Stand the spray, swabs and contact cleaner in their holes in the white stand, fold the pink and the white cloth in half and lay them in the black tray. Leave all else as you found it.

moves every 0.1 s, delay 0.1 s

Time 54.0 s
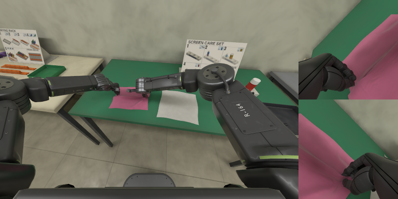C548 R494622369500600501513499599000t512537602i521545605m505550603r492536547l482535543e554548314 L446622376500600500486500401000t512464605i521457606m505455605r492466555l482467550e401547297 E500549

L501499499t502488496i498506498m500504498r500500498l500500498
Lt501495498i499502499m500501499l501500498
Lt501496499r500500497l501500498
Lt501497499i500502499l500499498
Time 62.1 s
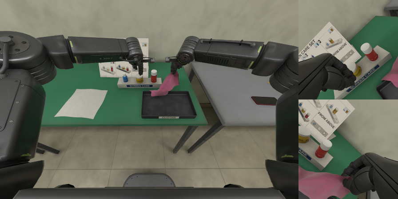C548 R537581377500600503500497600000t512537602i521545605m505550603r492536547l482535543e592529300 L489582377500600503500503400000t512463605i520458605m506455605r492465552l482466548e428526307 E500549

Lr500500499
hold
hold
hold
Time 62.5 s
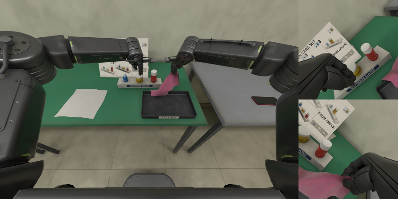C548 R537581377500600503500497600000t512537602i521545605m505550603r492536547l482535543e592529300 L489582377500600503500503400000t512463605i520458605m506455605r492465552l482466547e428526307 E500549

hold
hold
hold
hold
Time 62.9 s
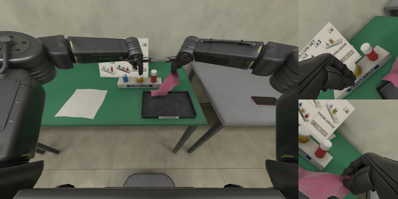C548 R537581377500600503500497600000t512537602i521545605m505550603r492536547l482535543e592529300 L489582377500600503500503400000t512463605i520458605m506455605r492465552l482466547e428526307 E500549

hold
hold
hold
hold
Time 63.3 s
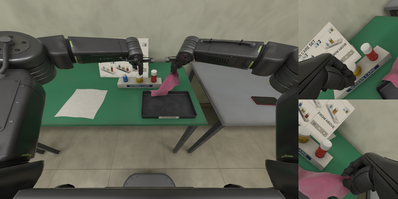C548 R537581377500600503500497600000t512537602i521545605m505550603r492536547l482535543e592529300 L489582377500600503500503400000t512463605i520458605m506455605r492465552l482466547e428526307 E500549

hold
hold
hold
hold
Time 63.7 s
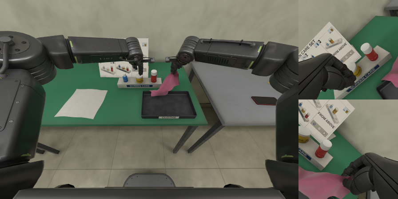C548 R537581377500600503500497600000t512537602i521545605m505550603r492536547l482535543e592529300 L489582377500600503500503400000t512463605i520458605m506455605r492465552l482466547e428526307 E500549

hold
hold
hold
hold
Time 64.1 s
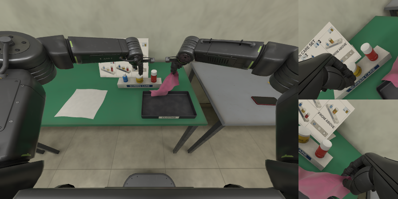C548 R537581377500600503500497600000t512537602i521545605m505550603r492536547l482535543e592529300 L489582377500600503500503400000t512463605i520458605m506455605r492465552l482466547e428526307 E500549

hold
hold
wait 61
R507502499 L507502499
R517505499501500500500 L517505499
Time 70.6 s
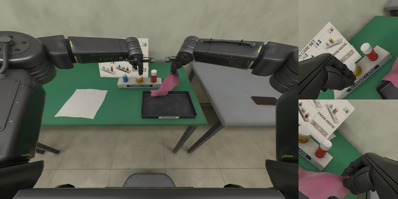C548 R537581377500600503500497600000t512537602i521545605m505550603r492536547l482535543e592529300 L489582377500600503500503400000t512463605i520458605m506455605r492465552l482466547e428526307 E500549

R530510499 L530510500
R540514499 L540513500
R542518499500501500500 L543518499
R538522499 L539522498
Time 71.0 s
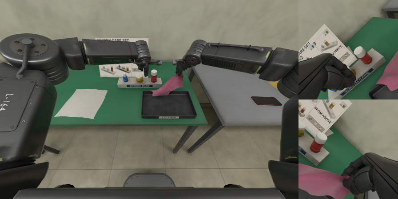C548 R547585378500600504500496600000t512537602i521545605m505550603r492536547l482535543e598531298 L498585378500600503500503400000t512463605i520458605m506455605r492465552l482466547e435528309 E500549

R526529498499500500500e511512494 L526529497
R514534497 L513535496
R504538493 L504538494
R500539490 L500539490
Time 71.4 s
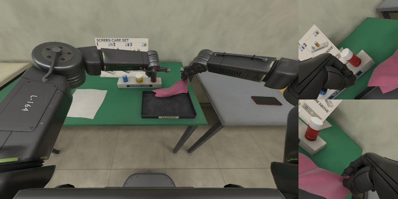C548 R555595377500600503500497600000t512537602i521545605m505550603r492536547l482535543e602535295 L507595377500600503500503400000t512463605i520458605m506455605r492465552l482466547e444533312 E500549

R499537483 L499537483
R500534477 L499534477
R499530472 L499530472
R499527470 L499527470
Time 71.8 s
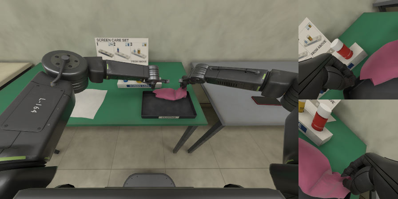C548 R555607372500600503500497600000t512537602i521545605m505550603r492536547l482535543e605541294 L507607372500600503500503400000t512463605i520458605m506455605r492465552l482466547e443538313 E500549

R499524471e508508493 L499524470
R499523472e509508492 L499523471
R499521473e506508494 L499522472
R499520473 L498521473e500508501
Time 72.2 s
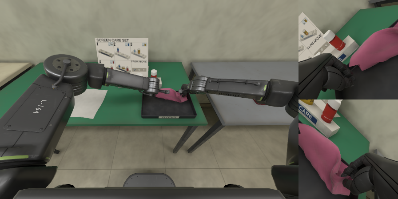C548 R555615363500600503500497600000t512537602i521545605m505550603r492536547l482535543e608545291 L507616362500600504500504400000t512463605i520458605m506455605r492465552l482466547e442541313 E500549

R499519474 L499519474
R499517476 L499517476
R499516479 L499515479
R499512482 L499512483
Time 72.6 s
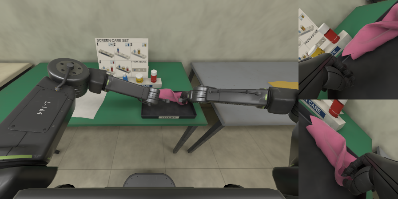C548 R555622354500600503500497600000t512537602i521545605m505550603r492536547l482535543e611547288 L507623354500600503500503400000t512463605i520458605m506455605r492465552l482466547e441544313 E500549

R499507488 L499507489
hold
hold
hold
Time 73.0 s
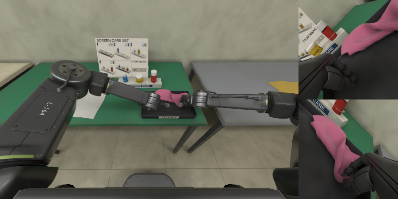C548 R555625351500600503500497600000t512537602i521545605m505550603r492536547l482535543e612549287 L507625351500600503500503400000t512463605i520458605m506455605r492465552l482466547e441545313 E500549

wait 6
R499500497t502508497i497491497m500499500 L499500497t501498499i499501500m500501499
R499500496t501498500i499501499m501504501r500500501l501499502 L499500496t501506500i501493501m500494500r500500501l500500501
R499499494t501485502i500512500m501510502r500499505l501499505 L499499494t501517500i500484500m500488500r500501503l500501502
R499499493t501480502i500518500m501512502r500497506l500499504 L499499493t501518500i501483500m500484500
R499499492t501482502r500499506 L499499491t500516500i500486499l500501502
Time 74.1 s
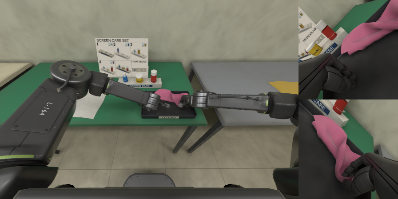C548 R555625350500600503500497600005t512533602i520548605m505554604r492535549l482534545e613550287 L507625350500600503500503400005t513468605i521452607m506450605r492466553l482467548e441545313 E500549

R499499490t500490501i500508500m500504501l500500501 L499499489i499492499r499500502
R499499487i500502500r500500502l500500501 L499499487i499496499l500500501
R499498486r500500501l500500501 L499499486r500500501
R499499485l500500501 L499499486
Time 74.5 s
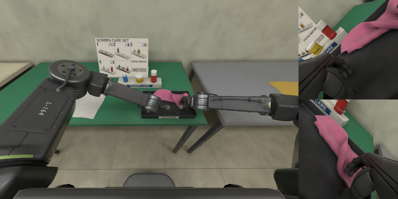C548 R555625347500600503500497600034t513516604i520563605m506563605r492534555l482534548e614550285 L507625347500600503500503400033t513484605i520438606m506438605r491466555l482468550e441545313 E500549

R500497487l500500501 L499498487
R499492490l500500501 L499492490
R499485494 L499485494
R499478497 L499478497
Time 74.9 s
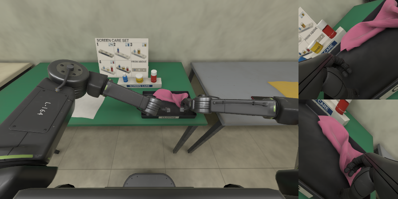C548 R555624343500600503500497600035t513515604i520563605m505563605r492534555l482534549e615550283 L507624343500600503500503400034t513484605i520437605m506438605r492466556l482468550e440545313 E500549

R498474499 L498474500
R491468502 L493468502499501500500
R483465505 L484465506
R470467509499501499500e481482523 L471468510
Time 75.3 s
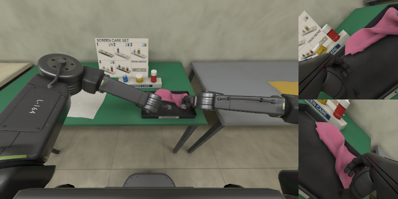C548 R555616343499600503500497600035t513515604i520563605m505563605r492534555l482534549e616547281 L506617343500600503500503400034t513484605i520437605m506438605r492466556l482468550e438539313 E500549

R458473512499502499500e470484534 L460474514500501500500
R448479515e460485541 L450479518499502500500
R442482518500502500500e454488542 L444482521
R440484518500502500500e450490540 L442483522499502500500
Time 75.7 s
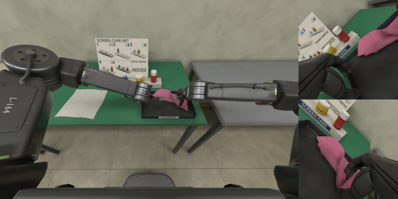C548 R543607347500600502502498600035t513515604i520563605m505563605r492534555l482534549e608542291 L495607347500600503498503400034t513484605i520437605m506438605r492466556l482468550e426533309 E500549

R439484518500502500500e446490537 L441483522500502500500
R439484518500502500500e441484533 L441483521500502500500
R439483518500502500500e438480528 L441483521500502500500
R439483518500502500500e436475522 L441483521499502500500
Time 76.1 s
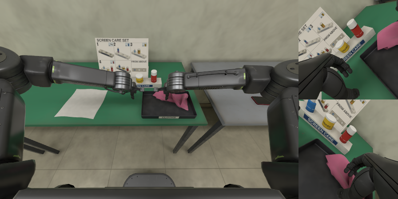C548 R523602353501600501504499600035t513515604i520563605m505563605r492534555l482534549e591538303 L476602355500600502496502400034t513484605i520437605m506438605r492466556l482468550e410530301 E500549

R440483518e437481517 L442483522
R445484517500502501500e442488513 L446484520499502500500
R451486515 L452486518
R462489511 L463488514
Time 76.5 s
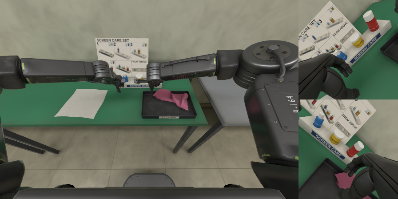C548 R504596360501600500506500600035t513515604i520563605m505563605r492534555l482534549e571531310 L457596362501600500493500400034t513484605i520437605m506438605r492466556l482468550e399529292 E500549

R473492507 L474491510
R486495504 L486494505
R494497501 L494497502
hold
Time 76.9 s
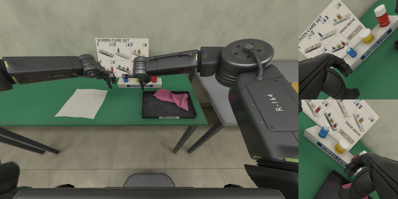C548 R493594363501600500507500600035t513515604i520563605m505563605r492534555l482534549e560531312 L446594366501600500493500400034t513484605i520437605m506438605r492466556l482468550e395530288 E500549

R501499499500501500500
hold
hold
hold
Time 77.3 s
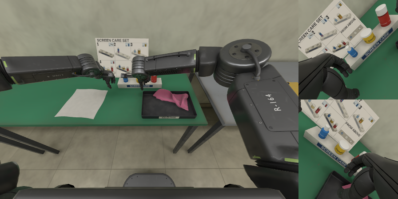C548 R492593363501600500508500600035t513515604i520563605m505563605r492534555l482534549e559531312 L446593367501600500493500400034t513484605i520437605m506438605r492466556l482468550e395530288 E500549

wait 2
R502499499 L503498499
hold
R502499499
hold
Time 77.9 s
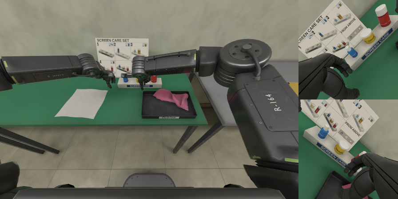C548 R492593363501600500508500600035t513515604i520563605m505563605r492534555l482534549e559531312 L446593367500600500493500400034t513484605i520437605m506438605r492466556l482468550e395530288 E500549

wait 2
R509502497t500497500i500504500m500504500
R519505495501502500500
R533510492501504500500t500497500e523495496
R544514490500506500500e528489493
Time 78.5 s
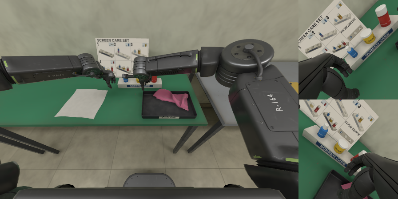C548 R494594363501600500508500600039t513514604i520566605m506566605r492534555l482534549e562531311 L446593367501600500493500400034t513484605i520437605m506438605r492466556l482468550e396530288 E500549

R554517488500507500500e536492491
R560519486500508500500e542497489 L501499498
R563521485500509500500e545503488
R563521484500509500500e545506486
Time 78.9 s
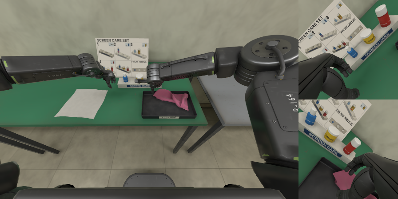C548 R510599359500600501516499599042t512512604i520567605m506567605r492534555l482534549e573528309 L446593367501600500493500400034t513484605i520437605m506438605r492466556l482468550e395529288 E500549

R563521484500509500500e544508484
R563521484500509500500e547514481
R563521485499509500500
R563520485499509500500
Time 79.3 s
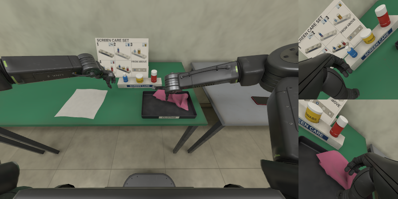C548 R531606355500600502526499597042t512512604i520567605m506567605r492534555l482534549e589531303 L446593367501600500493500400034t513484605i520437605m506438605r492466556l482468550e395529288 E500549

R559519486500508500500
R553517487500507499500
R541514489500506499500
R530510492e515504487
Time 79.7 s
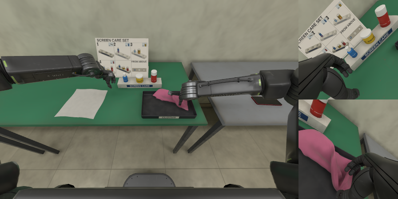C548 R551613350500600501535499594042t512512604i520567605m506567605r492534555l482534549e603536295 L446593367500600500493500400034t513484605i520437605m506438605r492466556l482468550e395529288 E500549

R517506495e509502492
R508502498500501500500e503500497
R502500499
hold
